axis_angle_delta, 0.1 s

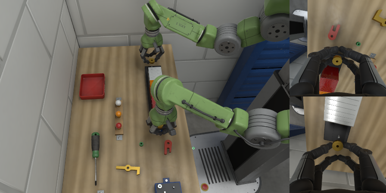R 420 -353 81, 0 0 -100, 99 13 0, 21, tips 18 -18 146, 18 19 146, -18 6 142, -18 -6 142. L 445 16 81, 0 0 -100, 99 14 0, 0, tips 18 10 143, 18 -5 142, -18 -20 146, -18 17 147. Base. Camera 582 393 881, -10 -55 -83, -99 16 2

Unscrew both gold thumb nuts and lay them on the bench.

right position: -0.1 -2.9 -0.4; rotation: -0.98 -0.19 -0.08 0.2; gripper: 0.7; thumb: 0.0 1.0 -0.4; index: 0.0 -1.6 -0.6; middle: 0.0 -0.4 -0.2; ring: 0.0 0.4 -0.2
left position: 0.8 4.9 -0.1; rotation: 0.99 -0.05 0.14 0.1; thumb: 0.0 -0.3 -0.1; index: 0.0 0.2 -0.1; middle: 0.0 1.5 -0.5; ring: 0.0 -1.6 -0.6
base: 0.0 0.0 0.0
